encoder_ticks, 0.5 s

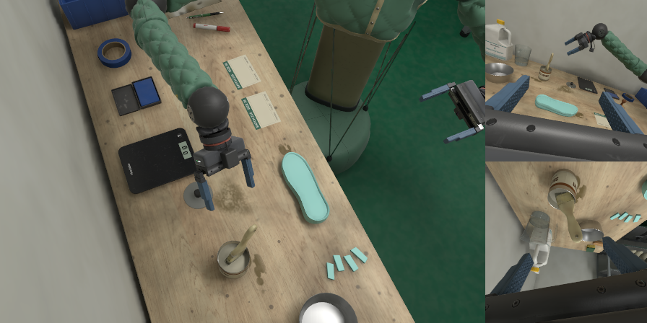R joints 80 40 -67 95 76 -64 -13, 939 -115 280, 51 46 -73, -83 48 -28, 110. L joints 1 44 17 144 -102 49 1, 568 277 309, 70 -71 -7, -70 -70 12, 110. Torso joints 712. Camera 1261 34 1179, -41 -16 -90, -39 92 2
2957,2508,1283,3129,2910,1324,1895,110,2062,2552,2237,3692,891,2610,2057,110,712

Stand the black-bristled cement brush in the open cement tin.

done
